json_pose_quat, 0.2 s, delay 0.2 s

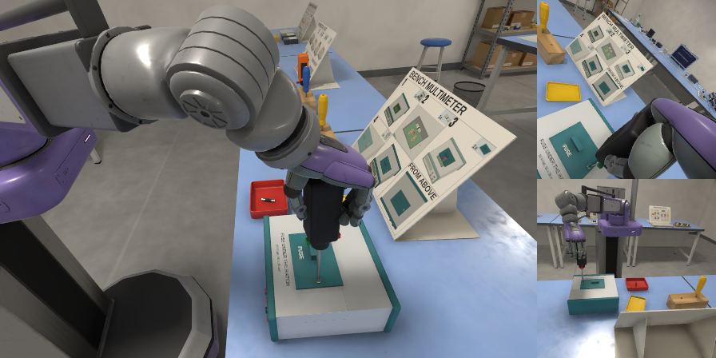R 598 -341 258, -3 2 -100, 99 16 -2, 35, tips 23 21 122, 19 72 123, 3 69 123, -13 62 119, -28 66 108. Camera 485 -587 517, 13 78 -61, 97 -22 -7
{"arm": {"position": [0.598, -0.341, 0.258], "rotation": [0.017, -0.648, -0.761, 0.000], "gripper": 0.035, "thumb": [0.023, 0.021, 0.122], "index": [0.019, 0.072, 0.123], "middle": [0.003, 0.069, 0.123], "ring": [-0.013, 0.062, 0.119], "little": [-0.028, 0.066, 0.108]}}

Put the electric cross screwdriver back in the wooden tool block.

{"arm": {"position": [0.603, -0.331, 0.285], "rotation": [0.017, -0.651, -0.759, 0.000], "gripper": 0.021, "thumb": [0.017, 0.057, 0.107], "index": [0.020, 0.045, 0.116], "middle": [0.004, 0.058, 0.119], "ring": [-0.012, 0.057, 0.118]}}
